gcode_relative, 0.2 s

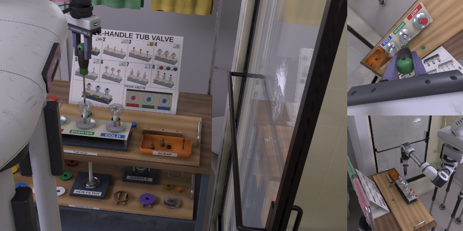R 587 -196 1165, -1 1 -100, 62 78 0, 31. Base. Camera -644 -339 1700, 85 -10 -52, -8 -99 7

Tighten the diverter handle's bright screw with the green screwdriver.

G91 G1 X-0.9 Y-0.5 Z0.3 A0.3 B-0.2 C22.7 S21.3
